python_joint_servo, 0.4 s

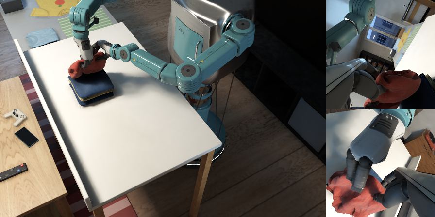R joints 95 26 -79 70 84 -84 -44, 591 -173 195, 15 -46 -88, 14 89 -44, 4, tips 16 40 123, 19 59 125, 4 58 124. L joints 84 11 -88 86 61 -22 -7, 527 -166 190, 44 -40 -80, 1 90 -44, 4, tips 14 -41 122, 19 -60 125, 5 -60 125. Torso joints 329. Base. Camera 970 911 1171, -40 -51 -76, -81 59 3
right.servo_j([1.652, 0.448, -1.385, 1.217, 1.467, -1.463, -0.769])
right.gripper.move(0.004)
right.move_thumb(0.016, 0.040, 0.123)
right.move_index(0.019, 0.059, 0.125)
right.move_middle(0.004, 0.058, 0.124)
left.servo_j([1.471, 0.192, -1.531, 1.499, 1.064, -0.388, -0.118])
left.gripper.move(0.004)
left.move_thumb(0.014, -0.041, 0.122)
left.move_index(0.019, -0.060, 0.125)
left.move_middle(0.005, -0.060, 0.125)
torso.move(0.329)
base.move(0.000, 0.000, 0.000)

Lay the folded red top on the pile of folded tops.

right.servo_j([1.649, 0.354, -1.412, 1.153, 1.430, -1.473, -0.734])
right.gripper.move(0.000)
right.move_thumb(0.020, 0.074, 0.104)
right.move_index(0.020, 0.035, 0.113)
right.move_middle(0.005, 0.048, 0.119)
left.servo_j([1.438, 0.280, -1.540, 1.548, 1.089, -0.307, -0.160])
left.gripper.move(0.000)
left.move_thumb(0.020, -0.073, 0.104)
left.move_index(0.020, -0.036, 0.113)
left.move_middle(0.005, -0.046, 0.119)
